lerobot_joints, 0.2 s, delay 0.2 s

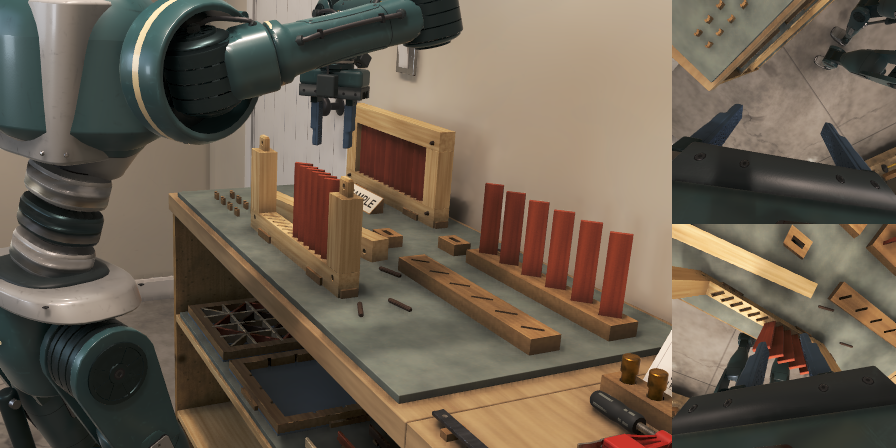R joints 107 29 -100 100 -76 86 47, 444 -90 231, 0 0 -100, 37 -93 0, 45. L joints 126 84 -107 123 -76 104 -34, 330 363 272, 0 0 -100, -96 -27 0, 110. Torso joints 461. Base. Camera -611 -1037 484, 72 64 -27, 67 -74 4
{"right_j1.pos": 107.1, "right_j2.pos": 29.1, "right_j3.pos": -100.2, "right_j4.pos": 99.9, "right_j5.pos": -75.5, "right_j6.pos": 86.0, "right_j7.pos": 47.3, "right_grip.pos": 41, "left_j1.pos": 126.3, "left_j2.pos": 83.8, "left_j3.pos": -107.0, "left_j4.pos": 122.8, "left_j5.pos": -76.1, "left_j6.pos": 103.8, "left_j7.pos": -34.2, "left_grip.pos": 100, "t1.pos": 461.5, "forward.pos": 0.0, "left.pos": 0.0, "turn_left.pos": 0.0}

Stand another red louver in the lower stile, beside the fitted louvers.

{"right_j1.pos": 105.3, "right_j2.pos": 34.2, "right_j3.pos": -100.8, "right_j4.pos": 87.0, "right_j5.pos": -77.3, "right_j6.pos": 88.9, "right_j7.pos": 29.8, "right_grip.pos": 41, "left_j1.pos": 126.3, "left_j2.pos": 83.8, "left_j3.pos": -107.0, "left_j4.pos": 122.8, "left_j5.pos": -76.1, "left_j6.pos": 103.8, "left_j7.pos": -34.2, "left_grip.pos": 100, "t1.pos": 461.5, "forward.pos": 0.0, "left.pos": 0.0, "turn_left.pos": 0.0}
